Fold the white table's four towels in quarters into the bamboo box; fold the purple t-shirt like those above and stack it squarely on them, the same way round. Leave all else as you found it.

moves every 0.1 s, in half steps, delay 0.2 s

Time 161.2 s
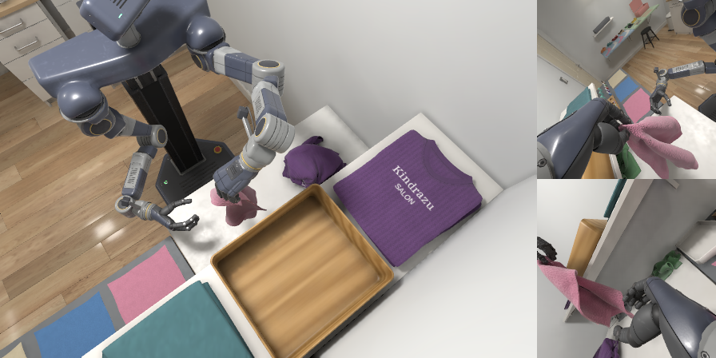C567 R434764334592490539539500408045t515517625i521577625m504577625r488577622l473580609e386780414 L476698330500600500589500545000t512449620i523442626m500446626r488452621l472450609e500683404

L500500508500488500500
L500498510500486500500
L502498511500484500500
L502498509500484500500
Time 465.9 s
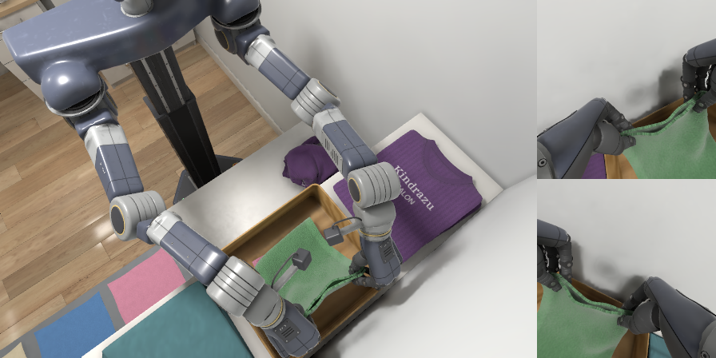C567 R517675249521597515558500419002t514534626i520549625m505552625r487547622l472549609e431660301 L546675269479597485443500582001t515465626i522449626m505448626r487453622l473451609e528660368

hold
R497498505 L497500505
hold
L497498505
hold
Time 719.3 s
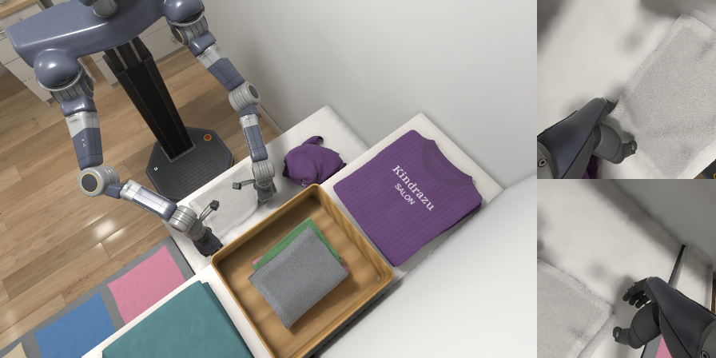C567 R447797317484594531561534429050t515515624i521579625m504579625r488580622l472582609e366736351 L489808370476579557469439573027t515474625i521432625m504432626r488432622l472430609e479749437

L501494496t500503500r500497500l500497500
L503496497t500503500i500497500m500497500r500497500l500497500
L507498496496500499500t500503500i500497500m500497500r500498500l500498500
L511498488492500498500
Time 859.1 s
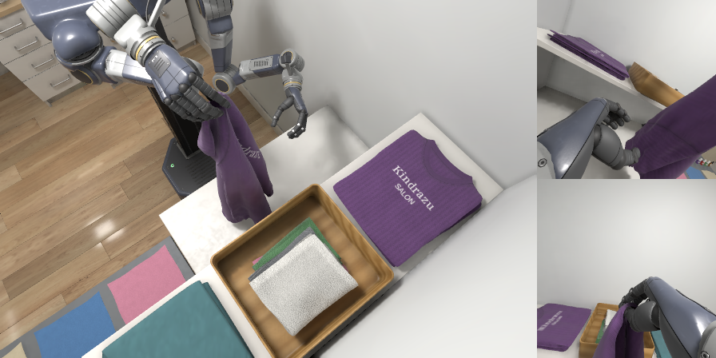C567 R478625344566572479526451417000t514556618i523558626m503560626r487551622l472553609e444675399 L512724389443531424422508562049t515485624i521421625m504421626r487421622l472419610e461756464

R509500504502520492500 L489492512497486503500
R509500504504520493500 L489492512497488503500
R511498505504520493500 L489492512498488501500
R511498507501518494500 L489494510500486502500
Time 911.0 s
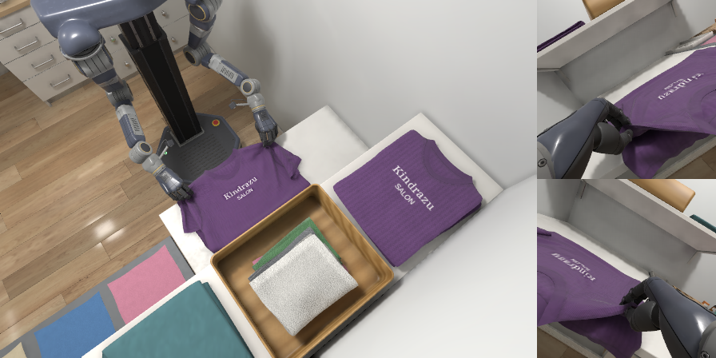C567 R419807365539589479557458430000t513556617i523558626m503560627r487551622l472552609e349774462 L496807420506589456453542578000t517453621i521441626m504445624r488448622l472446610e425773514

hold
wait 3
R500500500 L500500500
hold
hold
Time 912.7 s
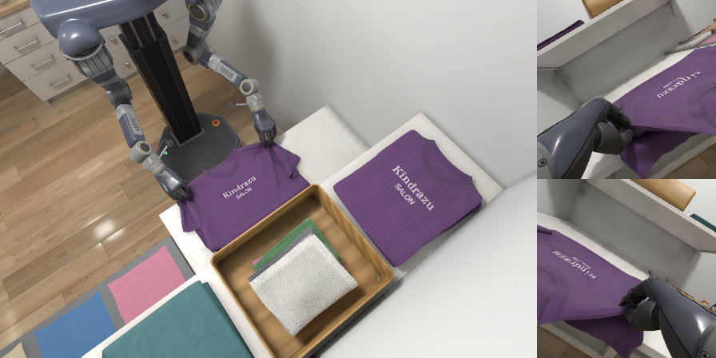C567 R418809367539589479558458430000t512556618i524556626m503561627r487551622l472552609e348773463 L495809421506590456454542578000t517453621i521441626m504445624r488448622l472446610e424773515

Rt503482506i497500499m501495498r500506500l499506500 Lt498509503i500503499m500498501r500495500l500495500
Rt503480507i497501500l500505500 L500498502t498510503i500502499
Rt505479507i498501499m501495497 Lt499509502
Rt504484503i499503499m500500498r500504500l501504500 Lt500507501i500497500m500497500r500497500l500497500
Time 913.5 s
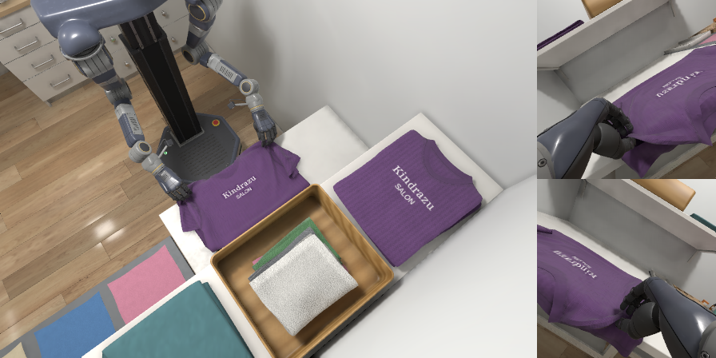C567 R418809367539590479557458430012t516532625i521559626m504558625r487560622l473562609e347773464 L495809421506590456454542578010t515466624i521441625m504441625r488441622l472439610e423773515

Rm500503500 L497498503
R499498504i500502500l500502500
Rt500499500
Rt500497500i500503500m500503500r500502500l500503500 Lt500503500i500498500m500497500r500497500l500497500
L500498502i500498500
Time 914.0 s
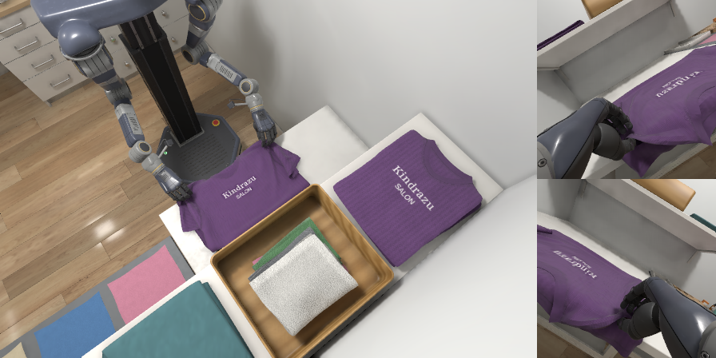C567 R418809367539590479557458430015t515532624i521562626m504562625r487563622l473564609e347773464 L495809421506590456454542578014t515468624i521438625m504438625r488438622l472436610e423773515

R498498501i500502500
hold
Rt500497500i500502500m500503500r500503500l500503500 Lt500503500i500497500m500498500r500497500l500497500
hold
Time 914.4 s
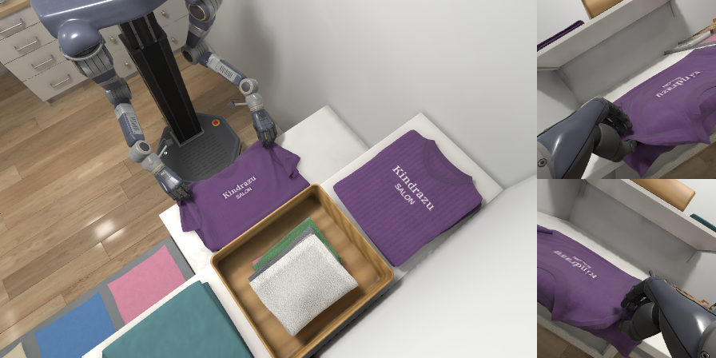C567 R418809367539590479557458430020t515530624i521564626m504564625r487564622l473567609e347773464 L495809421506590456454542578020t515470625i521436625m504435625r488435622l472433610e423773515

Ri500502500m500502500l500502500
hold
Rt500497500i500503500m500502500r500503500l500503500 Lt501503500i500497500m500497500r500498500l500498500
R499498504 L499498504
Rt500498500m500502500l500502500
L498498501
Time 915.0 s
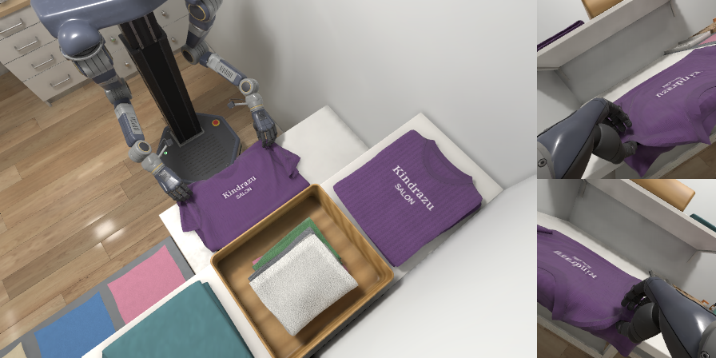C567 R418809367539590479557458430026t515526624i521567626m504567625r487568622l473570609e347773464 L495809421506590456454542578026t515474625i521433625m504433625r487432622l472430610e423773515

Rt500497500i500503500m500503500r500503500l500503500 L498498501t500503500i500497500m500497500r500497500l500496500
R498498501m500503500
R497496503t500497500i500503500m500503500r500503500l500503500 L499496504t500504500i500497500m500496500r500496500l500496500
R497494503t500496500i500504500m500504500r500503500l500503500 L499494504t500504500i500497500m500496500r500496500l500497499
Rr500503500l500503500 L497496503i500497500r500496500l500497500
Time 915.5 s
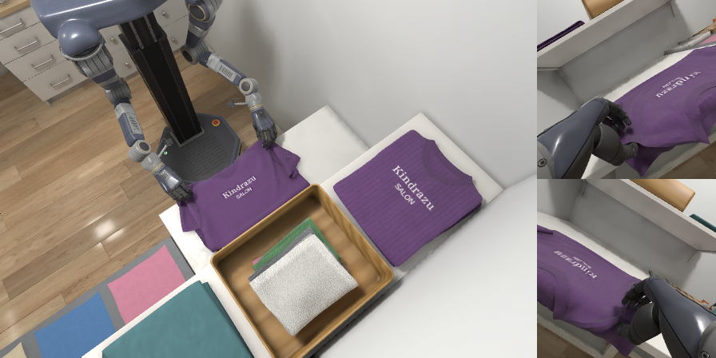C567 R418809367539590479557458430035t515522624i521572626m504572625r487573622l473574609e347773464 L495809422506590456454542578035t515478624i521428625m504428625r487428622l472425610e423772515

R497496503t500495500i500505500m500505500r500505500l500505500 L497496503t500505500i500495500m500496500r500495500l500496500
R497496503i500503500m500503500r500503500l500503500 L497496503
R499496504t500494500i500505500m500505500r500505500l500505500 L497496503t500505500i500495500m500495500r500495500l500495500
R499496504t501497500i500503500m500503500r500503500l500503500 L497496503r500497500l500497500
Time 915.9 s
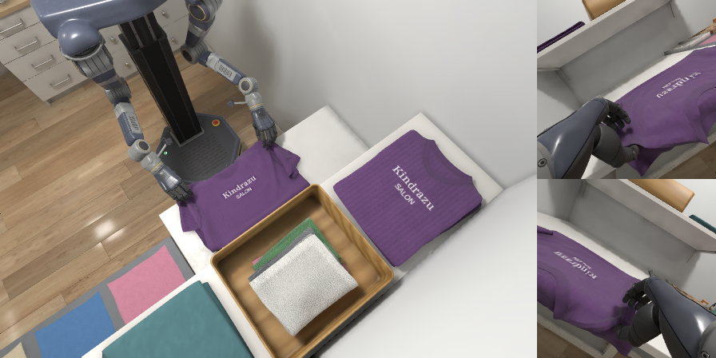C567 R417808368539590479558458430042t515519624i521576626m504576625r487576622l472578609e347773465 L494808422506590456454542578042t515482625i521425625m504424625r487423622l472422609e422772515

R497494503t501494500i500505500m500505500r500506500l500506500 L499496504t500505500i500495500m500494500r500495500l501495500
Rt500497500i500503500m500503500r500503500l500503500 L499496504t500503500i500497500m500497500r500497500
R499496504t500494500i500506500m500506500r500506500l501503500 L497494503t500506500i500495500m500495500r500495500l500495500
R499494504 L497494503
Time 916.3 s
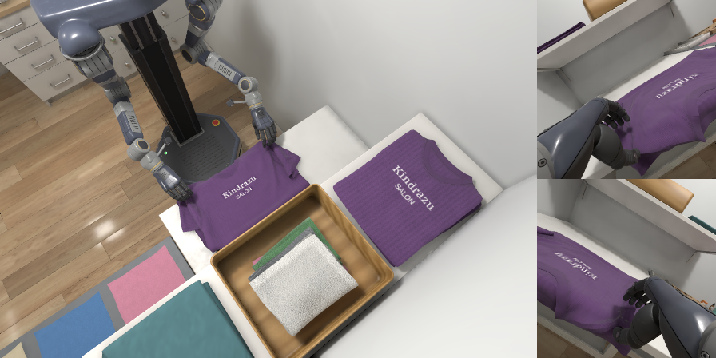C567 R417807368539590479558458430054t515512624i521581626m504582625r487582622l472585609e347773465 L494807423506590456454542578055t515488625i521418625m504418625r487418622l472415610e422772516

R497488503l500502500 L499490504
R495482503t500498500l499503500 L501482506t500502500i500498500m500498500r500498500l500499500
R493468502i500501500m500501500 L502468507
R494454501t500498500i500502500m500502500r500502500l500502499 L504454507500498500500t500502500i500498500m500498500r500498500l500498499
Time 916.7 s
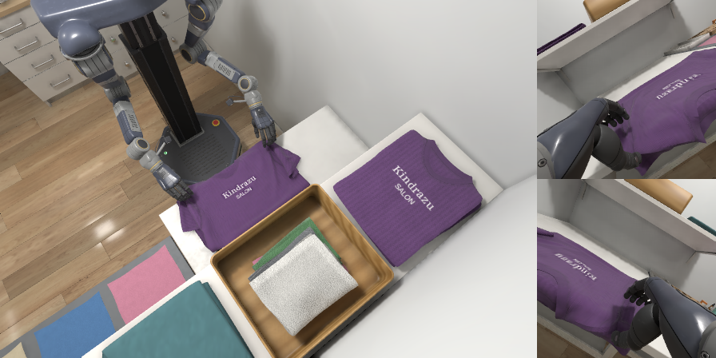C567 R417805369539589479557458430064t515508624i521586626m504586625r487587622l473588609e346772466 L494805423506590456454542578063t515492625i521414625m504414625r487414622l472411609e421772516

R496444499501496502500 L503444505502496500500
R500438498505492505500t500497500i500503500m500503500r500503499l500503499 L500438500505496503500t500503500i500497500m500497500r500497500l500497499
R508438494506490508500 L499438494509494504500
R515438489508486510500t500497500i500503500m500503500r500503500l500502499 L501440488513492505500t500503500i500497500m500497500r500497500l499495498
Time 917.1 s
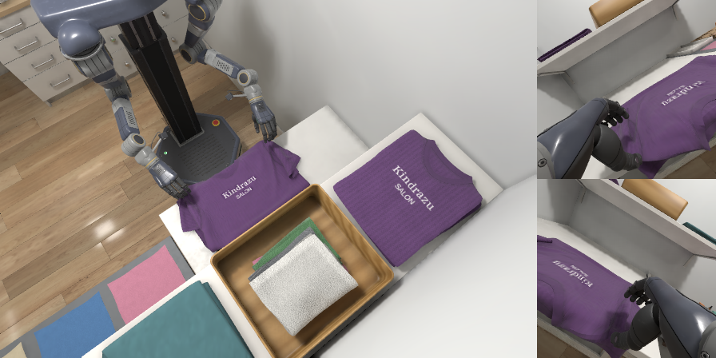C567 R416797369539590480559459430067t515506624i521588626m504588625r487588622l473590609e348773465 L494796424506590457452541578066t515494625i521413625m504412625r487412622l473412610e421772515

R523440483509484513500 L502440482513490507500
R528440480509486513500t500497500i500503500m500503500r500503500l500502499 L503440478513490507500t500503500i499497500m500497500r500497499l500496499
R534442478508486510500 L502442474513490507500
R539446475508486510500t500497500i500502500m500502500r500502500l500502499 L501446469513490507500t500503500i500497500m500497500r500497500l500495498
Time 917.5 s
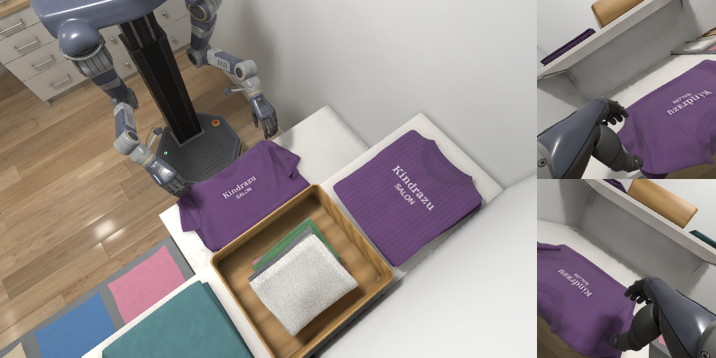C567 R420782366532594490569469435073t515503624i521591626m504591625r487592622l472593608e359777447 L495781421504594466445531578073t515497625i521409625m504409625r487408622l473410609e435776510

R539452475508486510500 L498452467511492505500
R537458476506488510500i500501500m500501500l500501500 L497460468509492504500
R529470482504492507500l500501500 L497472477507494504500
R519482490503496503500 L497482487
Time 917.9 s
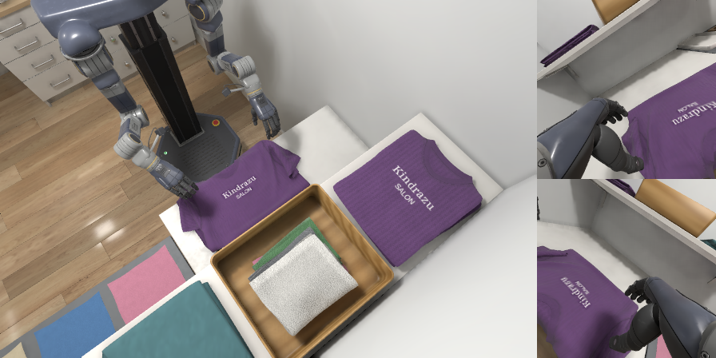C567 R428771360525597498578479441079t515500624i521593626m504593625r487594622l472595607e372775427 L495771414502597475439521576079t515501625i521406625m504406625r487405622l473405607e456777500

R507490498500498500500 L497490495
hold
R499498504500500500500
R500500502
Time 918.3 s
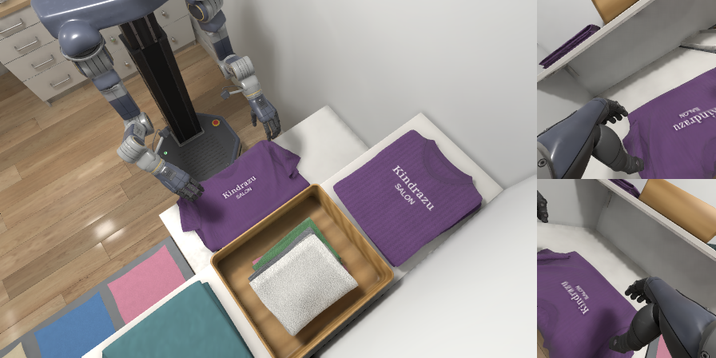C567 R431767358523597501580482443079t515500624i521594626m504594625r487594622l473594607e374773423 L495767412501597478437518575080t515501625i521406625m504406625r487405622l473404607e461776497

hold
hold
L500500502500498500500 B500499501
B500494504
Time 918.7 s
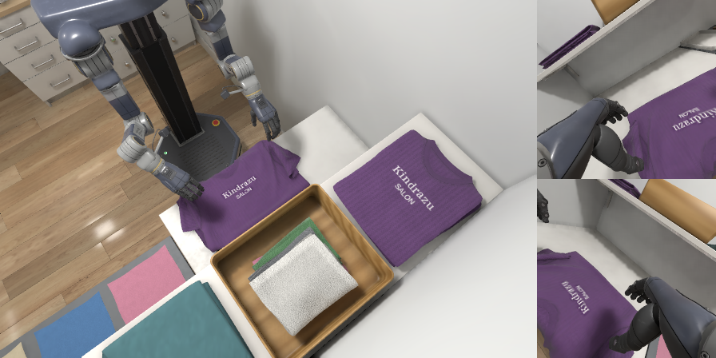C567 R431767358522597501580482443079t515500624i521594626m504594625r487594622l473594607e375773422 L495767411501597477437518575080t515501625i521406625m504406625r487405622l473404607e461776497

B499488509
B499481515
B499475520
B498469524
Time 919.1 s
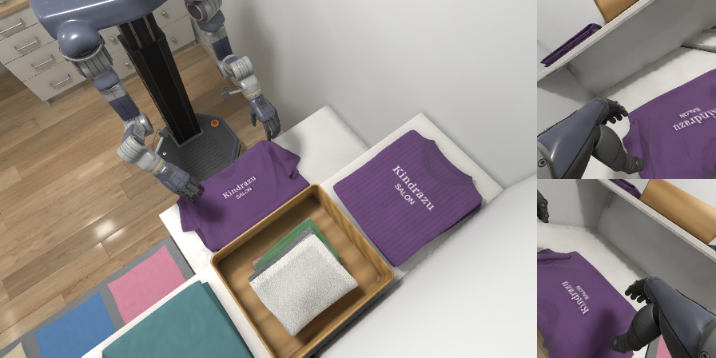C567 R432767358522597501581482444079t515500624i521594626m504594625r487594622l473594607e373773421 L495768412501597477435518574080t515501625i521406625m504406625r487405622l473404607e458776497

L496498499 B498464528
B498459532
B498454536
B498449540
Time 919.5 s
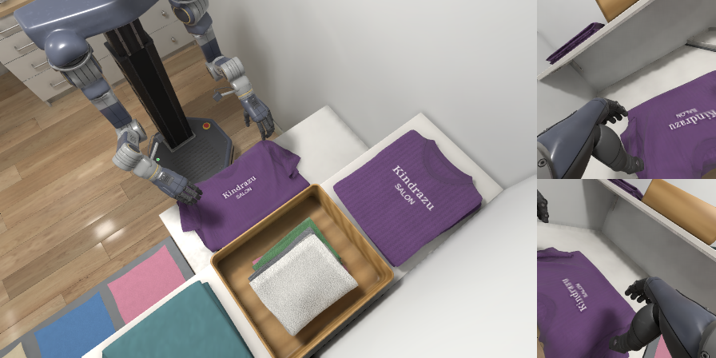C567 R429767353522597503585482451079t515500624i521594626m504594625r487594622l473594607e365773409 L487767412503597478429518568080t515501625i521406625m504406625r487405622l473404607e442776493

B499444543
B499441546
B499438549
B498435551
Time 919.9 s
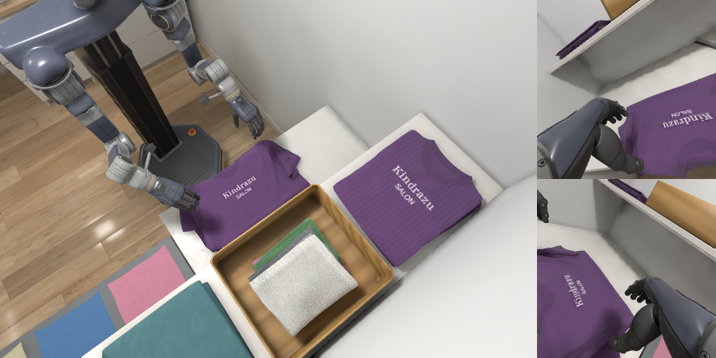C567 R427767345522597506591482463079t515500624i521594626m504594625r487594622l473594607e356773393 L477767412506597478421518559080t515501625i521406625m504406625r487405622l473404607e421776486

B498432552
B499431554
B499430555
B499429555
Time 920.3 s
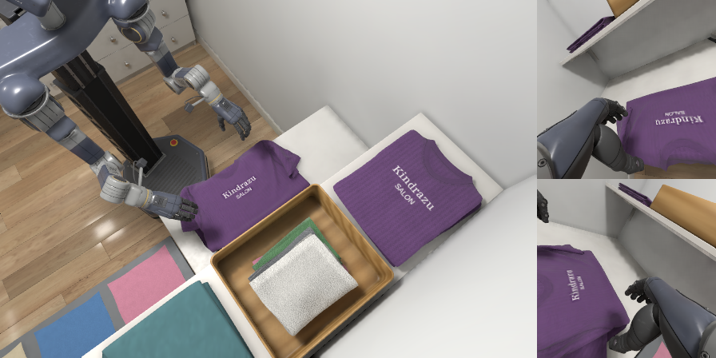C567 R425767336520597509596482478079t515500624i521594626m504594625r487594622l473594607e348773371 L464767409510597480413518545080t515501625i521406625m504406625r487405622l473404607e397776473

B499429555
B499430555
B498431554
B498433552
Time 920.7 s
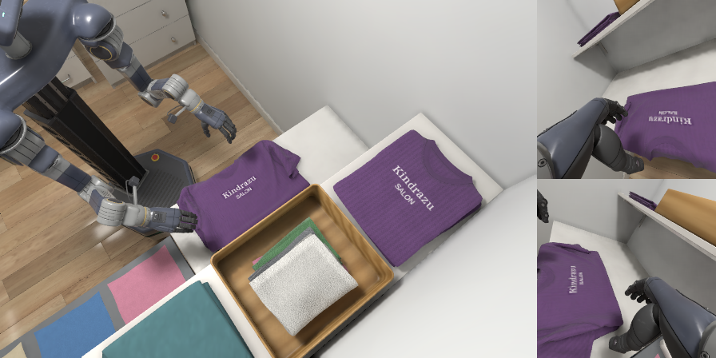C567 R426767325519597513598482494079t515500624i521594626m504594625r487594622l473594607e343773346 L451767404513597482406518530080t515501625i521406625m504406625r487405622l473404607e374776456

B498435551
B499438549
B499441546
B498445543
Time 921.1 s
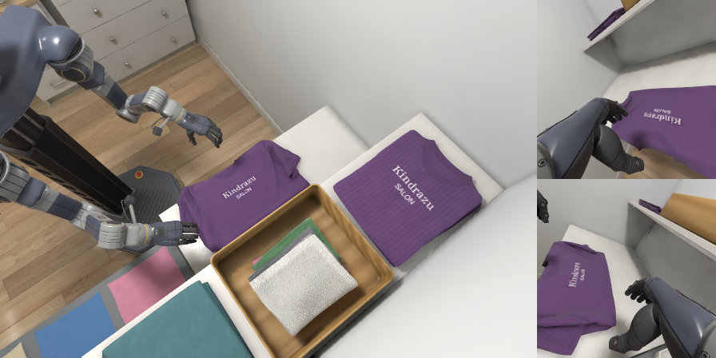C567 R427767315516597516598482510079t515500624i521594626m504594625r487594622l473594607e343773323 L440767397516597484403518514080t515501625i521406625m504406625r487405622l473404607e356776436

B498449540
B498453536
B499458532
B499464529
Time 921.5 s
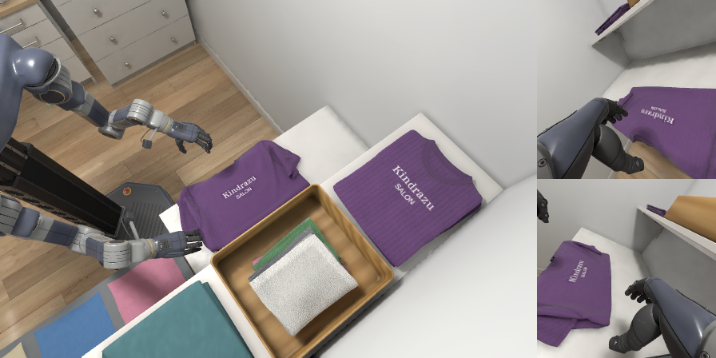C567 R430767308514597518596482522079t515500624i521594626m504594625r487594622l473594607e344773309 L433767391518597486402518503080t515501625i521406625m504406625r487405622l473404607e346776423

B499470524
B498476519
B498481515
B499487510
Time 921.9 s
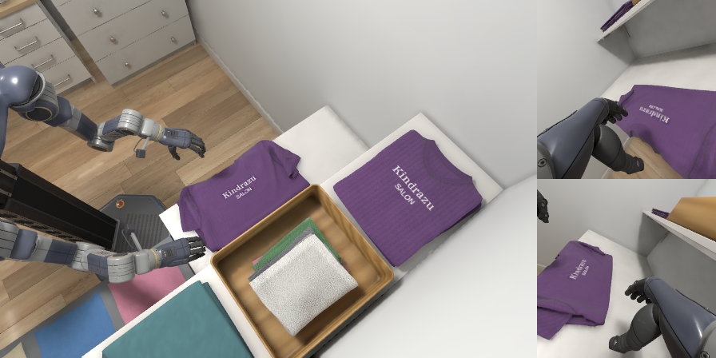C567 R433768303513597519594482530079t515500624i521594626m504594625r487594622l473594607e347773296 L428767386519597488402518494080t515501625i521406625m504406625r487405622l473404607e339776410

B500494505
hold
hold
hold
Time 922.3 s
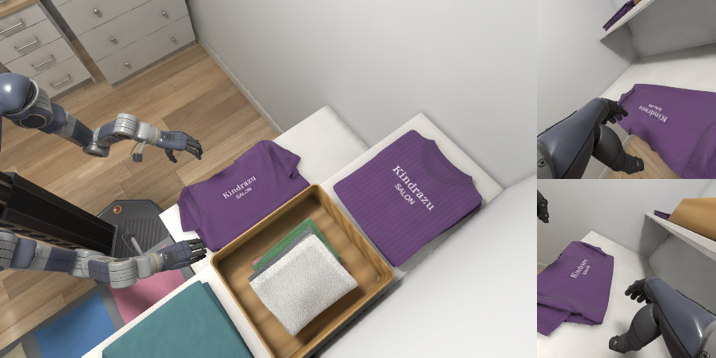C567 R433767301512597519593482533079t515500624i521594626m504594625r487594622l473594607e348773292 L426767384519597489402518491080t515501625i521406625m504406625r487405622l473404607e336776405

hold
hold
hold
hold
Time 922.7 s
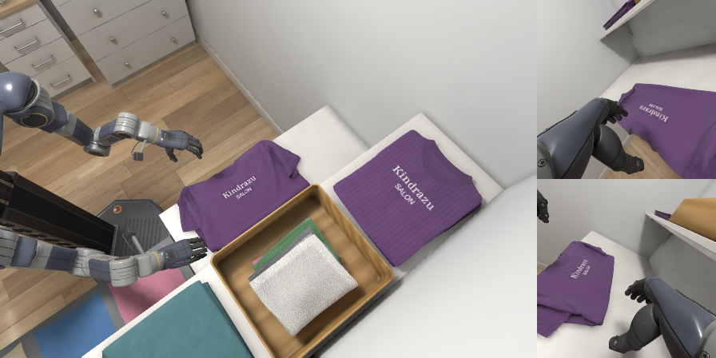C567 R433767302512597519593482533079t515500624i521594626m504594625r487594622l473594607e348773292 L426767385519597488402518491080t515501625i521406625m504406625r487405622l473404607e336776405

hold
R507502506500498500500i500501500m500501500r500501500 L499502496500498500500
R516506512498496501500t500499500m500502500l500503499 L500506490500494502500t500501500i500499500m500499500r500499500l500499500
R531512524497494503500i500501500 L502512482501490504500
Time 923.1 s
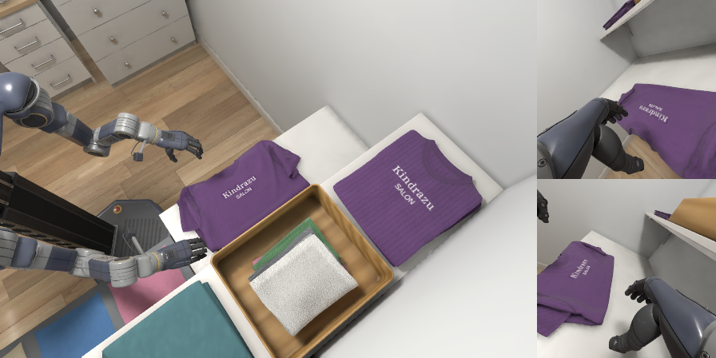C567 R434767302512597519593482533080t515499624i521594626m504594625r487594622l473594607e348773292 L426767384519597488402518490080t515501625i521406625m504406625r487405622l473404607e336776405

R547520534495490503500t500498500i500502500m500502500r501502500l500503499 L504520474501486506500t500502500i500498500m500498500r500498500l500499499
R556528541495488503500 L506530468501484506500
R557534545495486505500t500498500i500502500m500502500r500503500l500501499 L506536468501482506500t501502500i500498500m500498500r500498500l499497499
R554540542495486505500 L505540470500480508500
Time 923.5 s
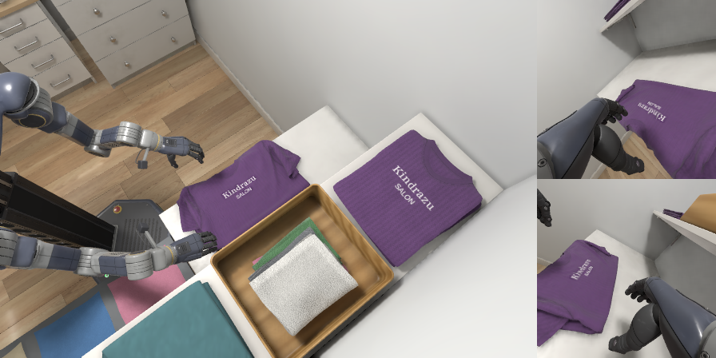C567 R444772309508598517590486541084t515498624i521596626m504596625r488596622l473597606e355770293 L427772379516598490403514480084t514503625i521404625m504404625r487403622l473406607e338776404

R549544537493484504500t500498500i500502500m500502500r500502500l499503499 L505544470500478508500t500502500i500498500m500498500r500498500l499495498
R541548533493484504500 L504548474500478508500t500501500
R534550529495486503500t500498500m500502500r500501500 L503550478500480508500t500501500i500498500m501498500r500498500
R525554523495488503500r500501500 L502552482500482508500t500501500
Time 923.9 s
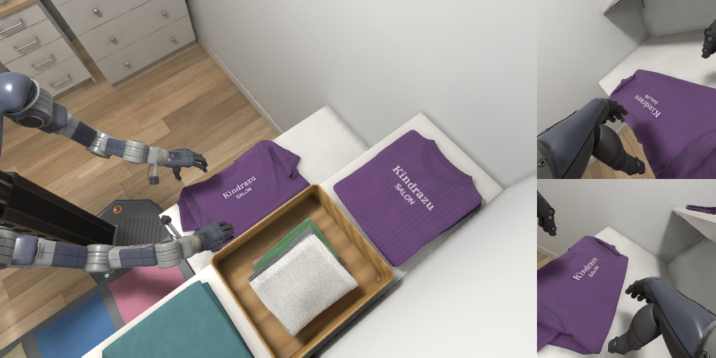C567 R455782318501599512585493552088t515495624i521599626m504598626r488599622l472597606e363766294 L429783373511599493407508465088t515505624i521402625m503402625r487401622l472401605e341775403

R520556517495488503500 L501556486501484506500m500499500
R515560516495490503500 L501562488501486506500
R509564513496492501500 L501566488499490506500
R504564509 L502562492499494504500
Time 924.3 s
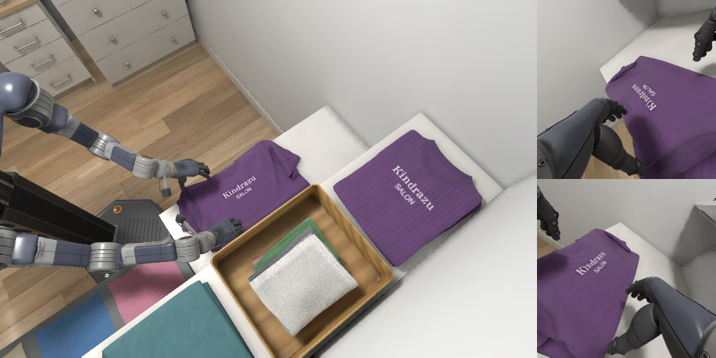C567 R460795322497600508580498560090t515494624i521599626m504599626r488600622l472598606e367763295 L429796369506600494412502453090t515506624i521400625m504401625r487400622l472401605e342775401

R502556507498496500500 L499556496499494504500
R501540504 L499540498
R500524502 L499524498500498502500
R498510500 L498512500
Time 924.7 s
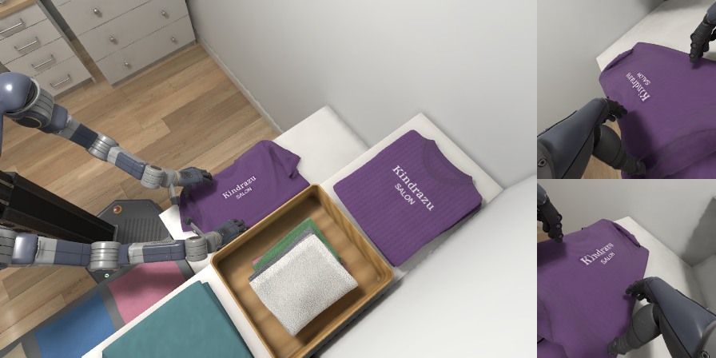C567 R461807324496600506578499563090t515494624i521599626m504599626r488600622l472598606e367763295 L430807368503600493414499449090t515506624i521400625m504401625r487400622l472401605e341775401

R496502499
hold
R498498500
hold
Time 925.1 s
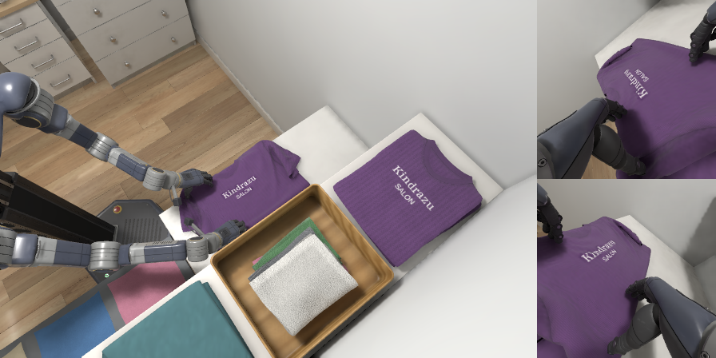C567 R461809324497600506578499563090t515494624i521599626m504599626r488600622l472598606e367763295 L430810368503600493414499449090t515506624i521400625m504401625r487400622l472401605e341775401

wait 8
R498500500 L498500500
R498504500 L498504500
R498504501 L498506500
R498502501 L498506500
R498502501 L498506500
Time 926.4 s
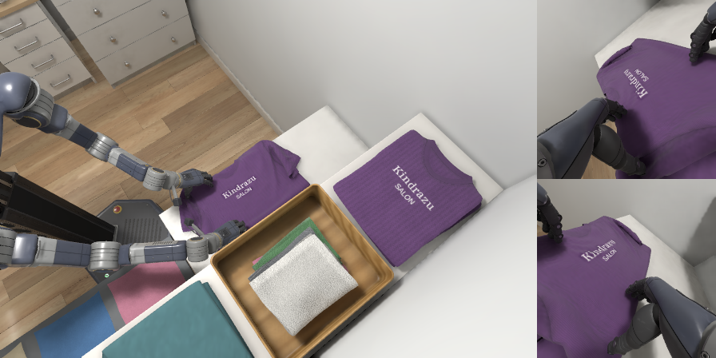C567 R461810324497600506578499563090t515494624i521599626m504599626r488600622l472598606e367763295 L430810368503600493414499449090t515506624i521400625m504401625r487400622l472401605e341775401

R498504500 L498506500
R498504500 L500506500
R498502500 L500506500
R498502500 L498506500
